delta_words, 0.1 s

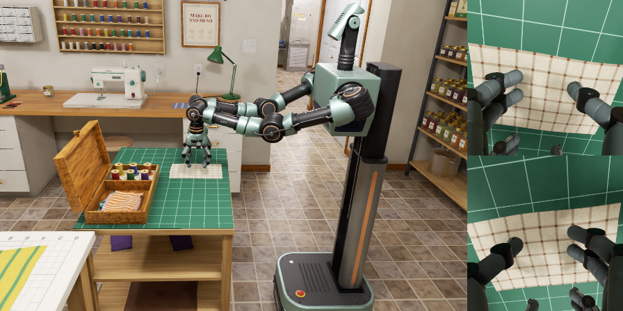R -140 663 1541, 0 100 -3, 100 0 -3, 48, tips 0 -33 145, 12 32 146, -12 32 146. L -135 664 1437, 0 100 2, -99 1 -15, 48, tips 0 33 145, 12 -32 147, -12 -32 146. Base. Camera 1582, 1 40 92, 100 -3 0

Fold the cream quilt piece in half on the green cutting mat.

R left 1 down 16 away 1 tipaway 1 open 1t500500500i500500500m500499500 L down 16 tipnear 1 open 1t500500500i500500500m500500500
